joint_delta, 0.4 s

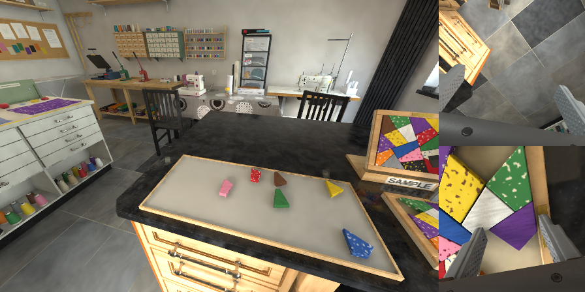R joints 100 111 -99 65 -94 89 -97, 151 -728 37, 0 0 -100, 78 -63 0, 65. L joints 15 141 33 99 -24 115 -145, 218 263 433, 0 0 -100, 0 100 0, 110. Torso joints 451. Base. Head -23 31. Camera 123 -35 413, 79 -34 -51, -39 -92 0

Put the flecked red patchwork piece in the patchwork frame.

R492498526500494520500499 B500500500
